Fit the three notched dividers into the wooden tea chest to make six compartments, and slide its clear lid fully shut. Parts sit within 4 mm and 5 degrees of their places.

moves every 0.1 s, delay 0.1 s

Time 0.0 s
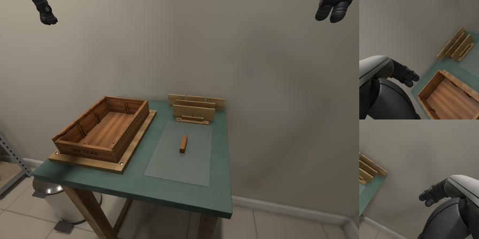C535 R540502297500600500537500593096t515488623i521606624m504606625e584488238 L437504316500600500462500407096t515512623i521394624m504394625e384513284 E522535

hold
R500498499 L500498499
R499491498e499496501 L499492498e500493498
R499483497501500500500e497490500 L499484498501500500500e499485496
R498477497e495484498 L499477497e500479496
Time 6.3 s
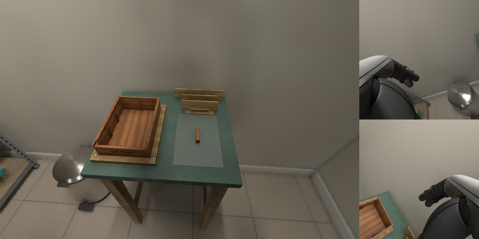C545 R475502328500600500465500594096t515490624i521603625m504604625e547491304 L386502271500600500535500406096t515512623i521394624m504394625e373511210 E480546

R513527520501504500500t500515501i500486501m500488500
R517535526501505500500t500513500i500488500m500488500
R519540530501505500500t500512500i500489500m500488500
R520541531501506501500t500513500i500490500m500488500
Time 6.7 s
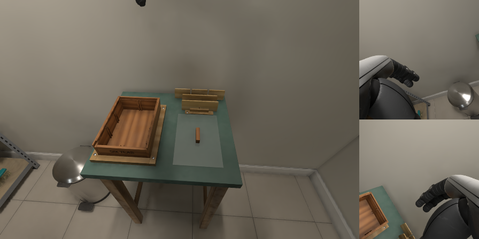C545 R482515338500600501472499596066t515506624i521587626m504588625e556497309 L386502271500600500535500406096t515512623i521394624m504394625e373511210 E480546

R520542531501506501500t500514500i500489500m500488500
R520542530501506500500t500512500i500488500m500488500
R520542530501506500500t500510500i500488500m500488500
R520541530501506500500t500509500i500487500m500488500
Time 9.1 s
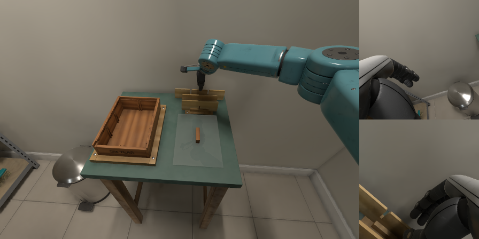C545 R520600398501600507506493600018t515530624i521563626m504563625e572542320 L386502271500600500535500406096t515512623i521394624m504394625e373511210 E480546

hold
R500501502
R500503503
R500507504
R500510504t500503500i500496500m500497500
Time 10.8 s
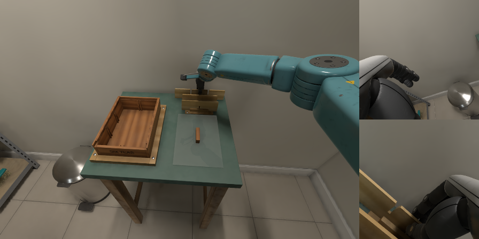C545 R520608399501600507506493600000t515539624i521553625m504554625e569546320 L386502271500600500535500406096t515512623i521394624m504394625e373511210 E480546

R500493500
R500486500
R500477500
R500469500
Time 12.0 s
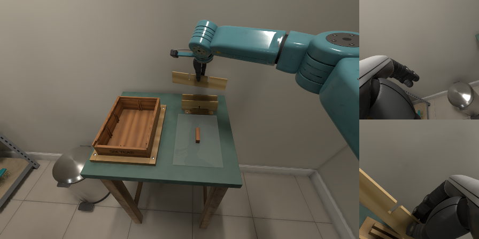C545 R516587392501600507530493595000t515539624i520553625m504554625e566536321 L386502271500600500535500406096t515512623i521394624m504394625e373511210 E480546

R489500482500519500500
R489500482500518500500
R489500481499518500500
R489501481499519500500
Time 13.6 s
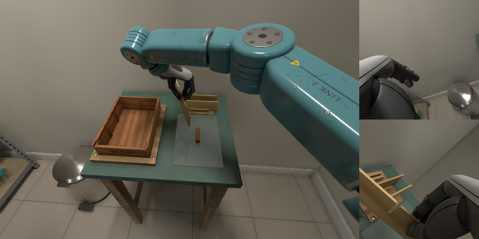C545 R498588361507600501598493517000t515539624i520553625m504554625e529532317 L386502271500600500535500406096t515512623i521394624m504394625e373511210 E480546

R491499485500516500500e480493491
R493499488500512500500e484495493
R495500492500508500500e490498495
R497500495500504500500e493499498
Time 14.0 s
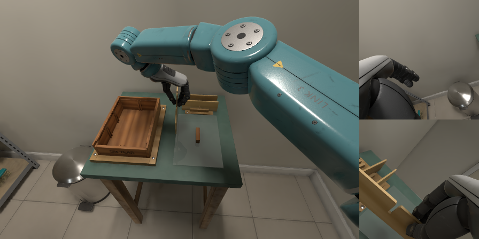C545 R495588356507600500600493496000t515539624i520553625m504554625e522530314 L386502271500600500535500406096t515512623i521394624m504394625e373511210 E480546

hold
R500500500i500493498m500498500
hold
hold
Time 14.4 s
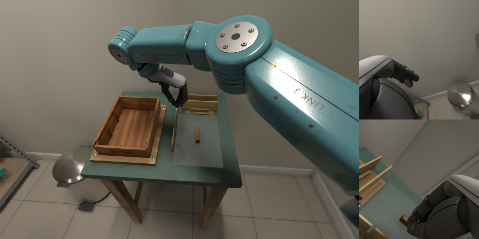C545 R494588355507600500600493494000t515542623i521551625m504550624e522530313 L386502271500600500535500406096t515512623i521394624m504394625e373511210 E480546

hold
hold
R500504500500501500500t501506498i500495498m500501500
R500508500t501499500i500502499m500506501
R499515500t500491501i500510500m500511501
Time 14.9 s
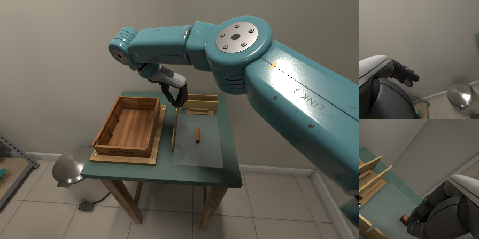C545 R494589355507600500600493493000t515542623i521551625m504551624e521531313 L386502271500600500535500406096t515512623i521394624m504394625e373511210 E480546

R499519500t500489501i500515501m500512501e498518502
R498523500i500510500e498522501
R499523500500501500500i500505500e497521499
R499517500e496515498
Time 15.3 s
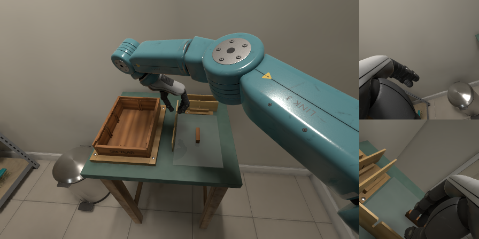C545 R494597355507600500600493493017t515532624i521563625m504563625e520539313 L386502271500600500535500406096t515512623i521394624m504394625e373511210 E480546

R499511500e498510499
R500505500500500500500
hold
hold
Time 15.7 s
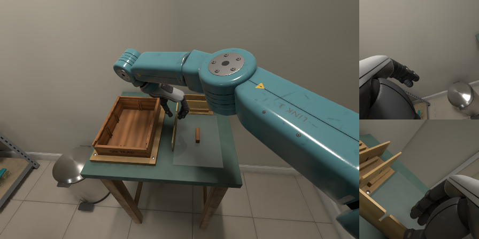C545 R494601354507600499599493493018t515531624i521564625m504564625e520541313 L386502271500600500535500406096t515512623i521394624m504394625e373511210 E480546

hold
hold
R500504500
R500509500t500502500i500498500m500497500
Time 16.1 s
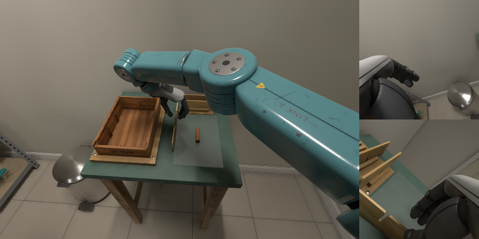C545 R494601355507600499599493493018t515531624i521564625m504564625e520542313 L386502271500600500535500406096t515512623i521394624m504394625e373511210 E480546

R499514500t500504500i500496500m500495500
R499516500i500495500m500495500
R500515500t500504500i500495500m500495500
R500511500t500503500i500495500m500495500e499511498
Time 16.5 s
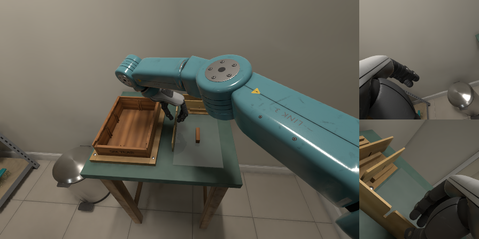C545 R494607355507600499599493493010t515534624i521560625m504559625e518546312 L386502271500600500535500406096t515512623i521394624m504394625e373511210 E480546

R500506500t500503500i500495500m500495500
Rt500503500i500495500m500495500
Rt500503500i500495500m500495500
Rt500500499i500499500m500499500
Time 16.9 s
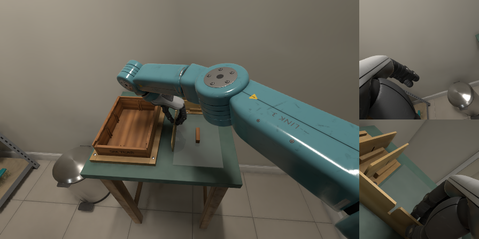C545 R494609355507600499599493493002t515537624i521554626m504554626e518548312 L386502271500600500535500406096t515512623i521394624m504394625e373511210 E480546

Rt500504498i500498498m500499498
Rt501509497i499496498m500498498
Rt501511497i499494497m501497498
R500499500
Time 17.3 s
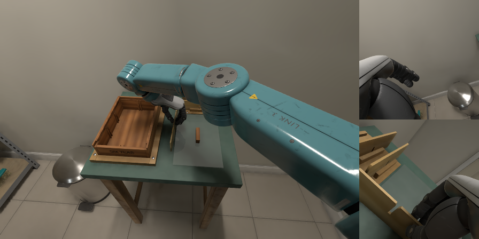C545 R494609355507600499599493493000t515538623i521553625m504553625e518548312 L386502271500600500535500406096t515512623i521394624m504394625e373511210 E480546

R500496500
R500491500m500496498
R500486500
R500481500
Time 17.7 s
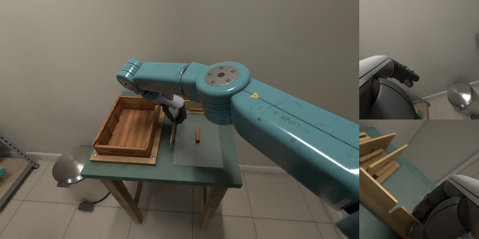C545 R494607355507600499599493493000t515538624i520553625m504553625e519546312 L386502271500600500535500406096t515512623i521394624m504394625e373511210 E480546

R500477500e502481502
R500475500e501477501
R500474500e500477500
R500476500e500480499
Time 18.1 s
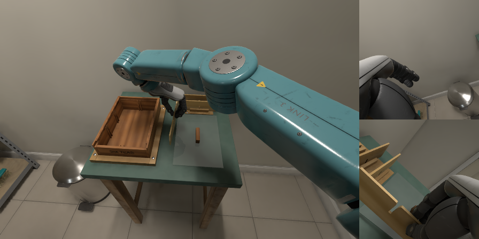C545 R494597355507600500599493493000t515538624i520553625m504553625e520537313 L386502271500600500535500406096t515512623i521394624m504394625e373511210 E480546

R500478500e500482499
R500483500e499486498
R500488500e500490498
R500494500
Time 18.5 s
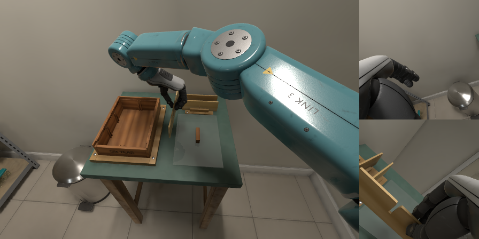C545 R494589355507600500599493493000t515538624i520553625m504553625e520531312 L386502271500600500535500406096t515512623i521394624m504394625e373511210 E480546

R500498500
hold
hold
B500501500
B502508500
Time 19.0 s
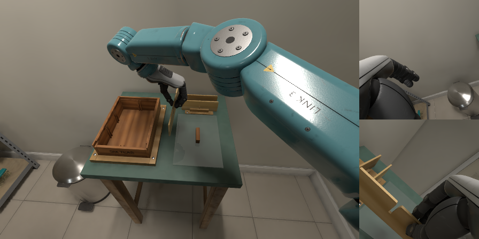C545 R494588355507600499599493493000t515538624i520553625m504553625e520531312 L386502271500600500535500406096t515512623i521394624m504394625e373511210 E480546

B506521500
B510536499
B513548499
B514554500
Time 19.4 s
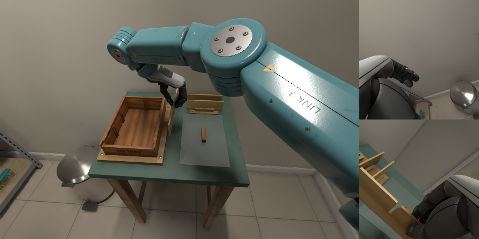C545 R494588355507600499599493493000t515538624i520553625m504553625e517531312 L386502271500600500535500406096t515512623i521394624m504394625e370511210 E480546

B515554500
B514550500
B511541500
B507528500
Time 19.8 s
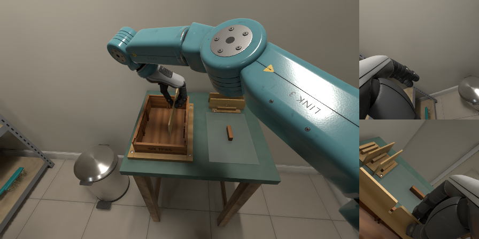C545 R494588355507600499599493493000t515538624i520553625m504553625e518531312 L386503271500600500535500406096t515512623i521394624m504394625e372511210 E480546

B503512499
hold
hold
hold
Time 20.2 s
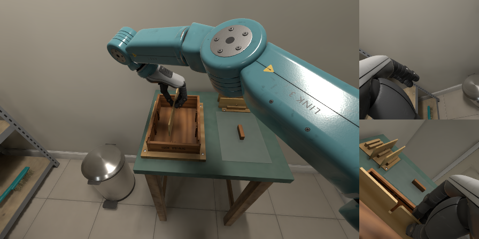C545 R494588355507600499599493493000t515538624i520553625m504553625e520531312 L386502271500600500535500406096t515512623i521394624m504394625e373511210 E480546

hold
hold
hold
hold
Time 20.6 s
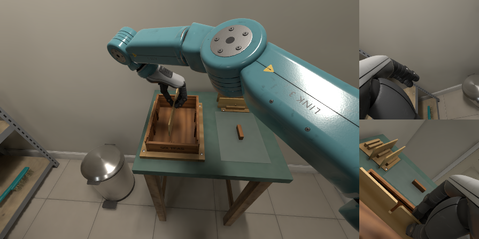C545 R494588355507600499599493493000t515538624i520553625m504553625e520531312 L386502271500600500535500406096t515512623i521394624m504394625e373511210 E480546

hold
R500503500500498500500
R500506500500497499500
R501508499500496499500
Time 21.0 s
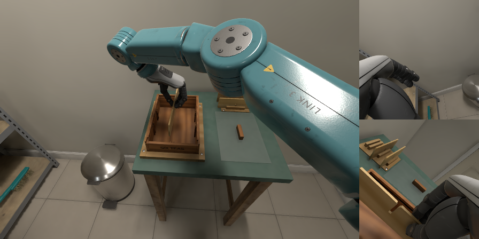C545 R494589355507600500600493494000t515538624i520553625m504553625e520531312 L386502271500600500535500406096t515512623i521394624m504394625e373511210 E480546

R500509499500496499500e506506502
R500510500500497500500
R500512500
R500512500
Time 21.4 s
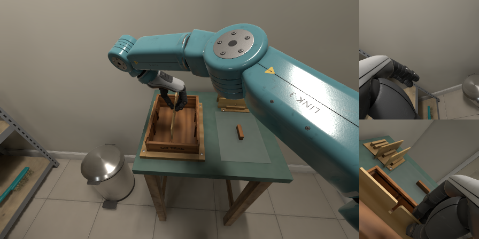C545 R494593354508600500600492499000t515538624i520553625m504553625e521534313 L386502271500600500535500406096t515512623i521394624m504394625e373511210 E480546

R500510500
hold
hold
R500500500
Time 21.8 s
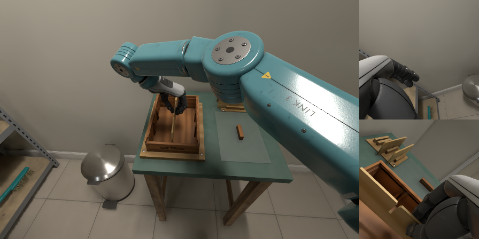C545 R494596354508600500600492499000t515538624i520553625m504553625e521535313 L386502271500600500535500406096t515512623i521394624m504394625e373511210 E480546

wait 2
R500505500t499509497m500497499e500507501
R500510500e500512501
R500517500e500516500
R500521500e499518499
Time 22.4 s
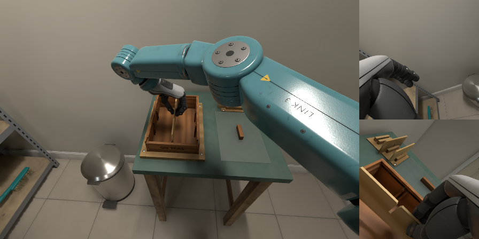C545 R494599355508600500600492499000t515539624i520553625m504553625e521540314 L386502271500600500535500406096t515512623i521394624m504394625e373511210 E480546

R500521500e498518499
R500517500t500507498i500496499m500497499e499516499
R500512500t500502500i500499500m500499500
R500508500t500499500i500501500m500501500
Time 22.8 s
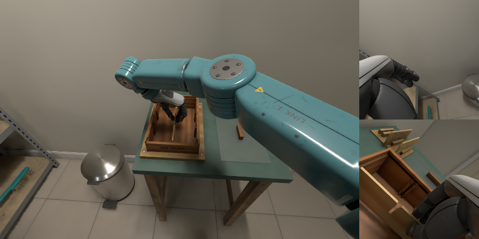C545 R494607354508600500600492499000t515538624i521554625m504553626e521546313 L386502271500600500535500406096t515512623i521394624m504394625e373511210 E480546

Rt500499500m500501500
Rt500498500i500502500m500502500
Rt500498500i500503500m500503500
Rt500494500i500507500m500508500
